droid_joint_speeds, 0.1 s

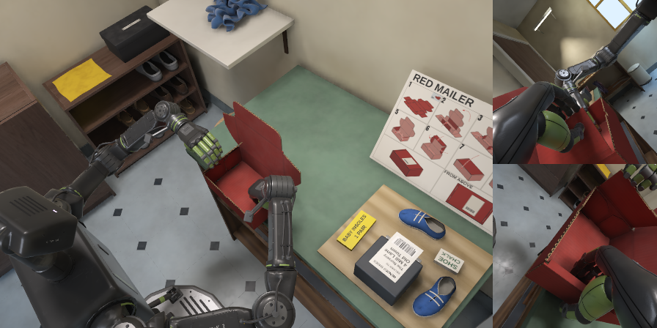R joints 78 33 -66 81 97 -79 -46, 527 -99 19, 8 -8 -99, 0 100 -8, 48, tips 15 13 124, 20 72 125, 4 81 125, -13 81 121, -27 83 110. L joints 58 39 -36 90 125 -69 -59, 483 83 133, 7 -67 -74, 8 74 -66, 20, tips 16 -37 121, 21 -71 125, 4 -73 125, -13 -70 122, -28 -73 109. Torso joints 241. Base. Camera 222 -609 1025, 30 54 -79, 74 -65 -17

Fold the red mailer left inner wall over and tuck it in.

[0.00, 0.01, 0.00, 0.01, 0.00, 0.00, 0.01, 0.44, 0.000, 0.000, 0.000, -0.003, 0.016, -0.008, 0.000, 0.000, 0.000, 0.000, 0.000, 0.000, 0.000, 0.000, 0.000, 0.43, 0.02, -0.37, 0.04, -0.50, -0.19, 0.41, 1.00, 0.000, 0.013, 0.008, 0.000, 0.000, 0.000, 0.000, 0.000, 0.000, 0.000, 0.000, 0.000, 0.000, 0.000, 0.000, 0.000, 0.000, 0.000, 0.00]
